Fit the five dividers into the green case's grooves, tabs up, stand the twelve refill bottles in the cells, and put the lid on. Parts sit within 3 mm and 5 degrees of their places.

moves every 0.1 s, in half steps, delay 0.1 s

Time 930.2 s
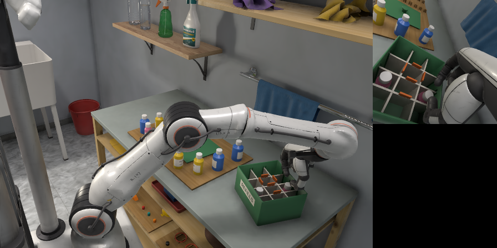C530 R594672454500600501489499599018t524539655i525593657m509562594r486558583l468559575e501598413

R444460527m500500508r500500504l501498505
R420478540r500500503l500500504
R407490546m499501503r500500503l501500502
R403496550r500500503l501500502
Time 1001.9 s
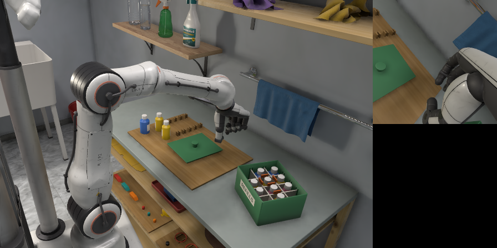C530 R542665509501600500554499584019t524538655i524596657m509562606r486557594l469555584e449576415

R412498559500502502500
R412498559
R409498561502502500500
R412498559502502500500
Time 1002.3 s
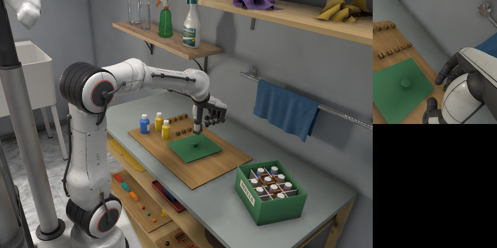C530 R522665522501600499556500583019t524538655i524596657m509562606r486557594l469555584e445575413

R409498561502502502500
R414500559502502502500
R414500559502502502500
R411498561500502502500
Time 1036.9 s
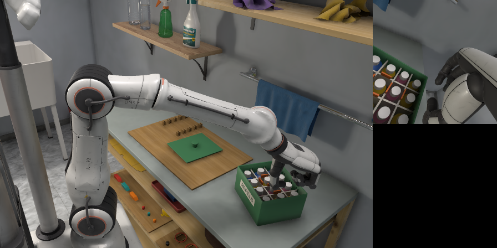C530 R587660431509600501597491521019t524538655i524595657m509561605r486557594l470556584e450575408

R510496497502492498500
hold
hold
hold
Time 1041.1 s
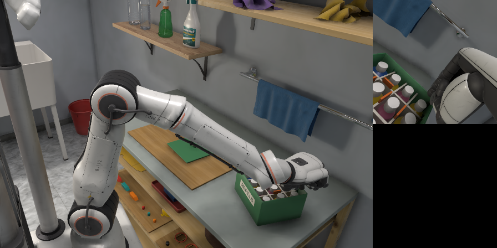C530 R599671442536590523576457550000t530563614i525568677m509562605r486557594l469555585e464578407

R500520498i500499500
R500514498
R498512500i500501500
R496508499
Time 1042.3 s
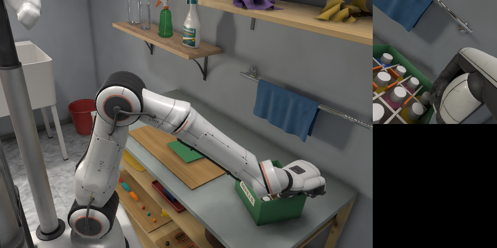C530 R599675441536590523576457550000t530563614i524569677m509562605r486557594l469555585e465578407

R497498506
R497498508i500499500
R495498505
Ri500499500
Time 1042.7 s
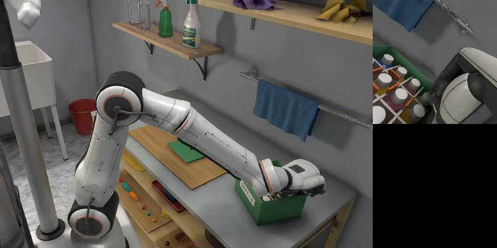C530 R599675442536590523576457550000t530563614i524569677m509562605r486557594l469555585e465578407

hold
R498498498
R501498496i500498499
R503496496
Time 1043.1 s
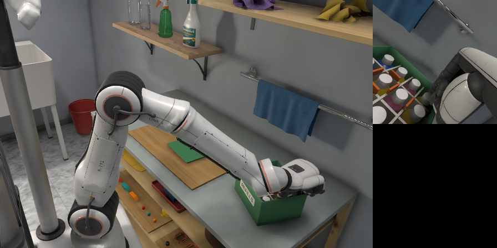C530 R599675442536590523576457550000t530563614i524568677m509562605r486557594l469555585e465578407

R502494498
R502492500
R502488500
R500482500
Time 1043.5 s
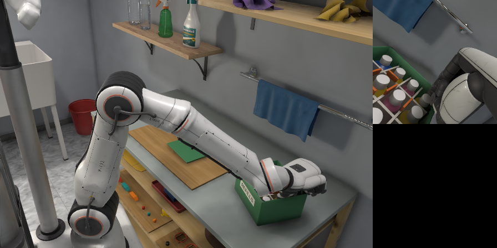C530 R599674442536590523576457550000t530562614i525565676m509562605r486557594l469555585e465578407

R500476500
R498466500
R498460500
R498472498
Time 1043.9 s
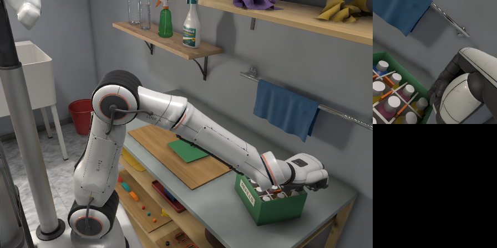C530 R599669442536590523575457550000t530562614i525565676m509562605r486557594l469555585e463578407

hold
R500498500
hold
R496498501500498500500
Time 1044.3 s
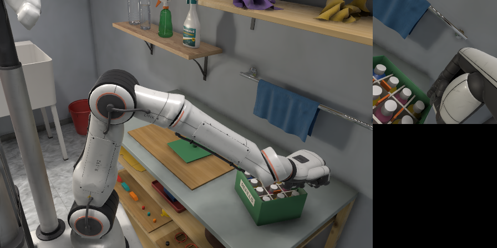C530 R600666442536590523576457550000t530562614i525565676m509562605r486557594l469555585e462577407

R482498512502490502500
R469498524504480503500
R459500535504472503500
R452502540503468504500
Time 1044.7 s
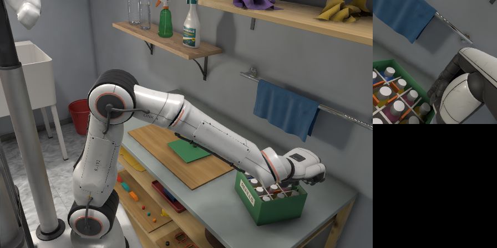C530 R595666446532590528571457557000t530562614i525565676m509562605r486557594l469555585e461577407

R450502540505468507500
R450500542505466507500
R452500542505466507500
R452500544505466509500
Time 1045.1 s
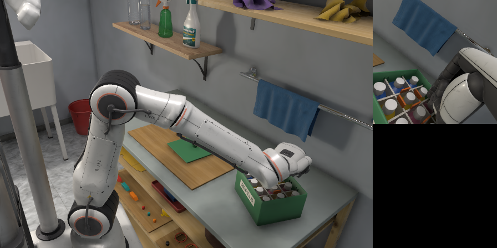C530 R584667455522591536557458571000t530562614i525565676m509562605r486557594l469555585e462578407

R452502544505466509500
R452502544505466509500
R452502542503466508500
R452502542503466508500
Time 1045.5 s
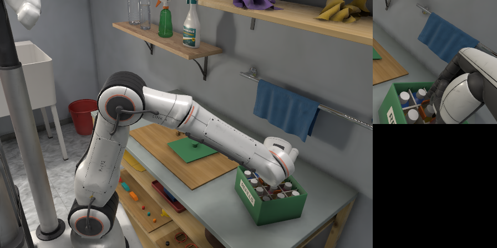C530 R572668466506591542538459583000t530562614i525565676m509562605r486557594l469555585e467579408

R459500537503472506500
R470500526503480506500
R482500516501488504500
hold
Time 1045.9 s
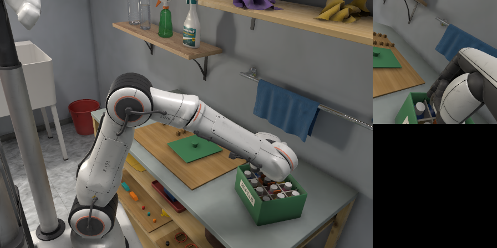C530 R565668472496590543526459588000t530562614i525565676m509562605r486557594l469555585e470580409

hold
hold
R500512502
R501524504
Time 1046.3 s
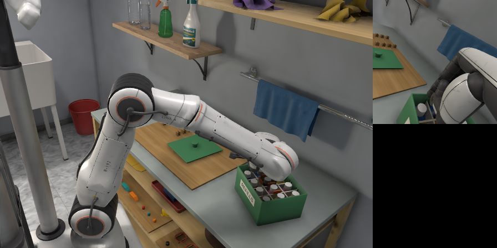C530 R564669472496590543526459588000t530562614i525565676m509562605r486557594l469555585e471580409

R500528502
R498524500
R498520498
R499516496i499503501
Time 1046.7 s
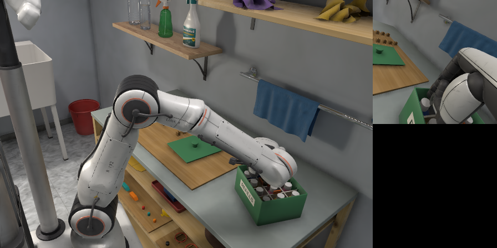C530 R565674473496590543526459588000t530562614i525564675m509562605r486557594l469555585e473581410

R497508494
hold
Ri500503501
hold
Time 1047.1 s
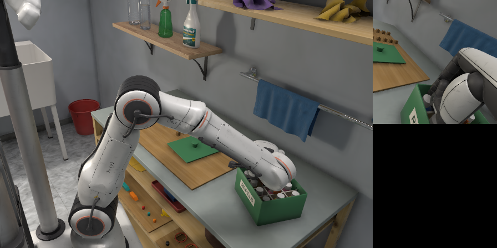C530 R564676472496590543526459588000t530562614i525566676m509562605r486557594l469555585e474581409

hold
R499498496
hold
R499498496
R497498496i499502501
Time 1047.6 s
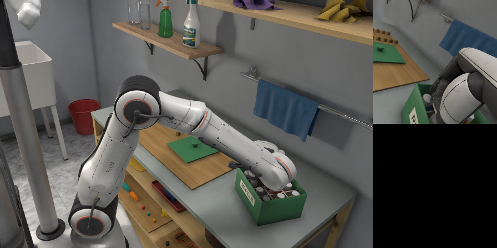C530 R564676472496590543526459588000t530562614i525566676m509562605r486557594l469555585e474581409

hold
hold
hold
Ri500498499
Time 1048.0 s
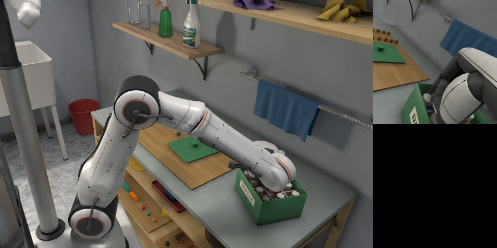C530 R564676471496590543526459588000t530563614i524569677m509562605r486557594l469555585e474581409

R498500498
Ri500501500
R500498498i500503501
R500496500i499503501
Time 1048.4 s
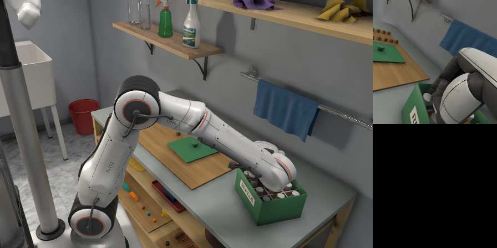C530 R564676471496590543526459588000t530563614i524569677m509562605r486557594l469555585e474581409

R501496504i499504501
R501496506i500496499
R501494506i500497499
R499484504i500498500
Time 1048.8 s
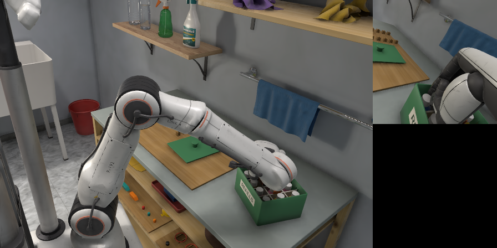C530 R565675472496590543526459588000t530563614i524569677m509562605r486557594l469555585e474581410

R498472500
R498462498
R497458496
R496472497i500501500
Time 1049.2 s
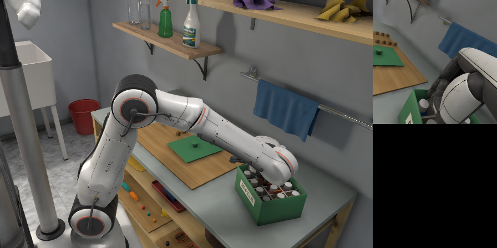C530 R565670472496590543526459588000t530563614i525567677m509562605r486557594l469555585e472581409

hold
hold
Ri500499500
R498500498i500498500
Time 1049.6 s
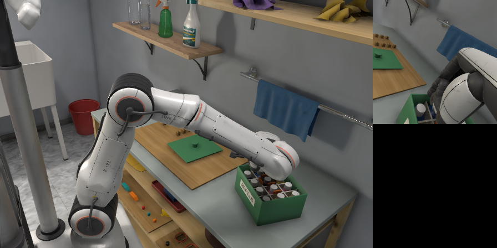C530 R565667472496590543526459588000t530563614i525568677m509562605r486557594l469555585e470580409

R498516498i500499500
R500532500i500501500
R500538500
R498532500
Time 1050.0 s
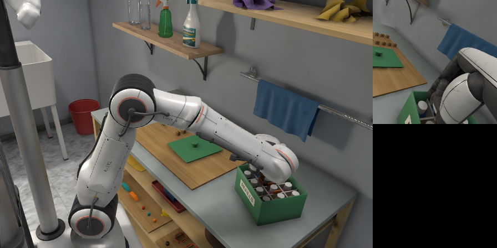C530 R565671472496590543526459588000t530563614i525567677m509562605r486557594l469555585e472581409

R496522497
R496516497i499502501
R498506498500500500500i499503501
R498500498
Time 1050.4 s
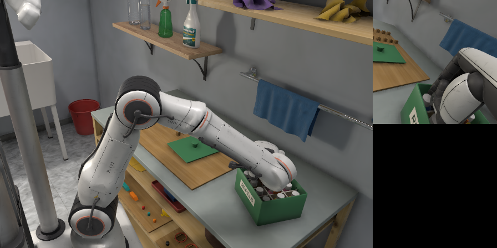C530 R564676472496590543526459588000t530562614i525566676m509562605r486557594l469555585e474582409

hold
R498496498
R499494496
R499494496
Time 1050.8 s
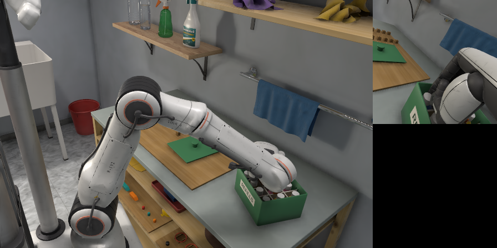C530 R564676471495590543526459588000t530563614i524568677m509562605r486557594l469555585e474582409

R498494498i500499500
hold
R498494498i500499500
hold
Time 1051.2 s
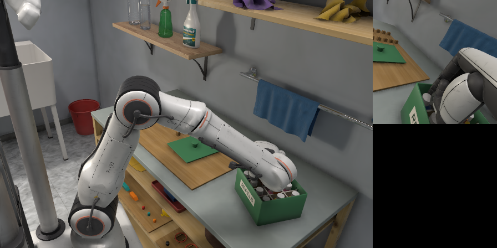C530 R564675471495590543526459588000t530563614i524567677m509562605r486557594l469555585e474581409

R500494502
R499490504
R499482504
R500472502
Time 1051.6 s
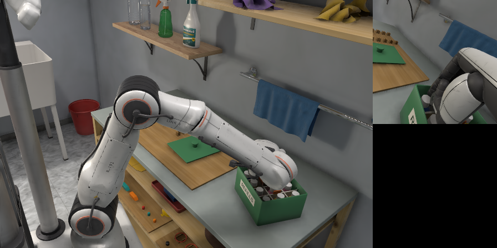C530 R565673472495590543526459588000t530563614i524568677m509562605r486557594l469555585e473581409

R500466500
R498464500
R498476500
hold
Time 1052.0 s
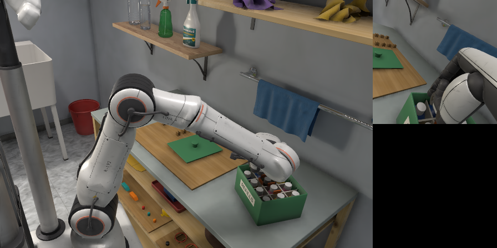C530 R565667472496590543526459588000t530563614i524568677m509562605r486557594l469555585e471580409

hold
R508510489
R515520480
R515528482
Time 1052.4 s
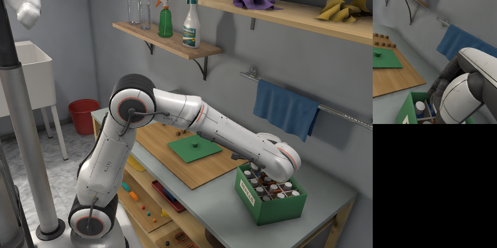C530 R566669470495590543526459588000t530563614i524568677m509562605r486557594l469555585e473581409

R505530491
R499526494
R497520496
R494512497
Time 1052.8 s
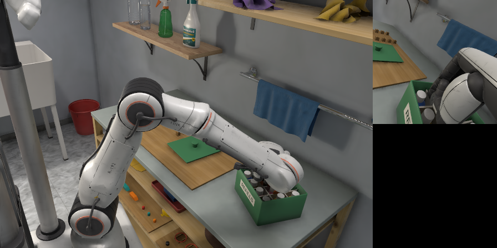C530 R567675468495590544526459587000t530563614i524568677m509562605r486557594l469555585e476582409

R494506499
hold
R496500499i500499500
hold
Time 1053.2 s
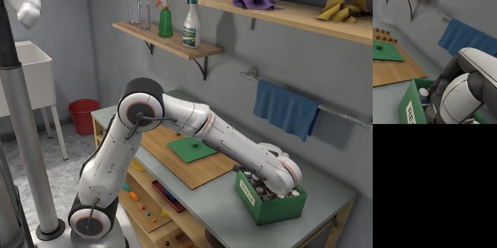C530 R567676468496590543526459588000t530563614i524568677m509562605r486557594l469555585e476582408

R496498501
R496498503
R496498503i500501500
hold
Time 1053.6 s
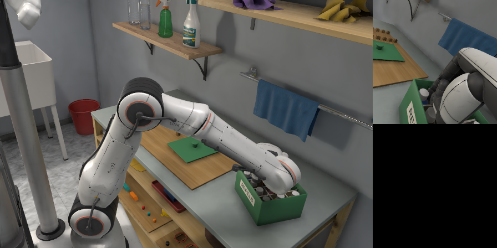C530 R566676469496590543526459588000t530563614i525566676m509562605r486557594l469555585e476582409

Ri500502501
R498500498i499503501
R499500496
Ri499503501
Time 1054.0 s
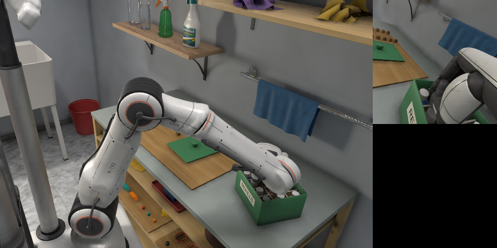C530 R566676469495590543526459588000t530562614i524567677m509562605r486557594l469555585e476582409

hold
R498498500
R498498502
R497498504i500499500
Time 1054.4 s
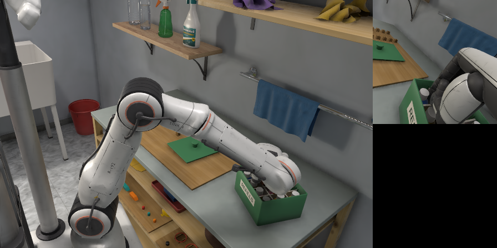C530 R566676468495590543526459588000t530563614i524570677m509562605r486557594l469555585e476582409

R497498504
Ri500498499
hold
Ri500497499
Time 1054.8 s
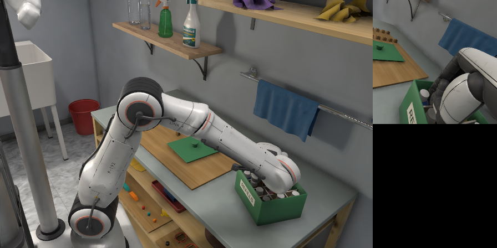C530 R566676469495590543526459588000t530563614i524569677m509562605r486557594l469555585e476582409

R498500500
hold
hold
R500500498i500499500
R501500496
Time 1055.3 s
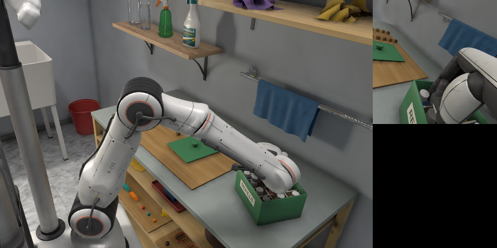C530 R566676469495590543526459588000t530563614i524568677m509562605r486557594l469555585e476582409

R501500494
R499500494
hold
R496500497i500501500
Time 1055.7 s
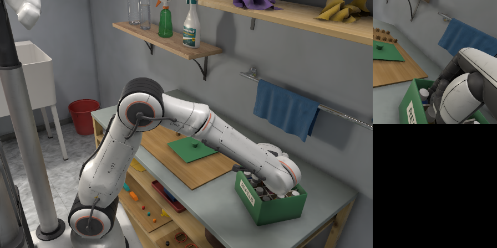C530 R566676468496590543526459587000t530563614i525567676m509562605r486557594l469555585e476582409

hold
R496498497
R496498499i500503501
R496498503i499503501
Ri499503501
